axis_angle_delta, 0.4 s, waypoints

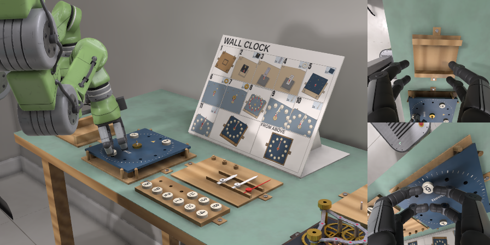R 386 38 39, 16 -10 -98, 54 84 0, 17, tips 19 -17 132, 18 16 132, -18 8 128, -18 -8 128. L 426 305 94, 0 0 -100, 100 0 0, 80, tips 18 48 147, 18 -48 147, -18 -48 146, -18 48 146. Base. Camera -297 -1075 588, 59 73 -35, 76 -64 -6

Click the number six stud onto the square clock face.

right position: 0.0 0.0 -0.5; gripper: 0.2; thumb: 0.0 0.4 -0.2; index: 0.0 -0.5 -0.3; middle: 0.0 0.2 0.1; ring: 0.0 -0.2 0.1
left position: 0.0 0.0 0.0; gripper: 8.0; thumb: 0.0 0.0 0.0; index: 0.0 0.0 0.0; middle: 0.0 0.0 0.0; ring: 0.0 0.0 0.0
base: 0.0 0.0 0.0
